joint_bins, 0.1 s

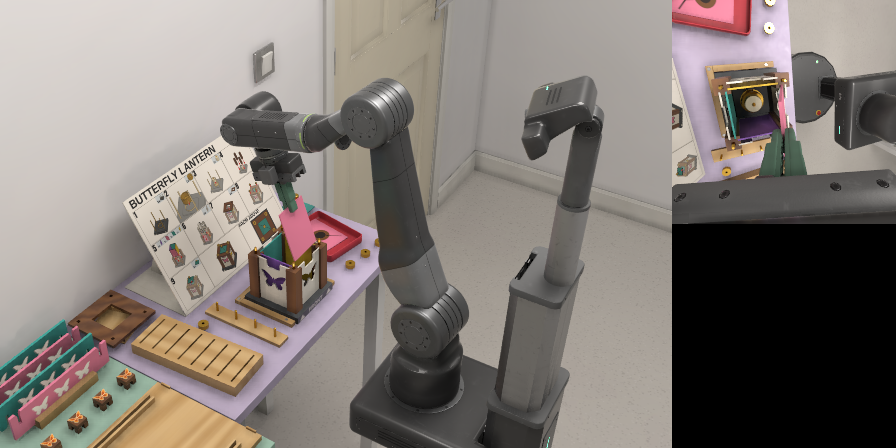R joints 5 26 80 -3 92 86, 462 -112 264, -30 -2 -95, -95 1 30, 2. Torso joints 489. Base. Camera -444 1200 1378, 42 -69 -59, -85 -52 1

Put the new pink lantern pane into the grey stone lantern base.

128 128 129 128 126 128 0 128 128 128 128
